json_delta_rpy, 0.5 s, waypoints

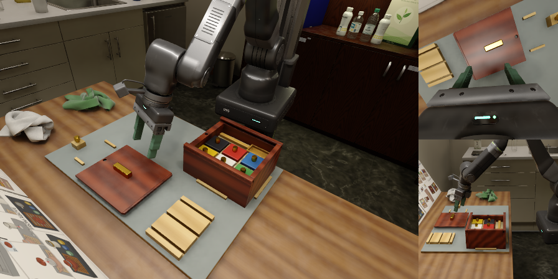R 606 -100 117, 27 -14 -95, -39 -92 2, 74. Base. Camera 974 274 539, -70 -36 -61, -51 86 8

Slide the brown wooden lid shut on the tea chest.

{"arm": {"position": {"x": 48.2, "y": -45.0, "z": -32.6}, "rotation": {"roll": 0.9, "pitch": -0.9, "yaw": 16.7}}, "base": {"forward": -0.2, "left": -0.2, "turn_left": 0.0}}
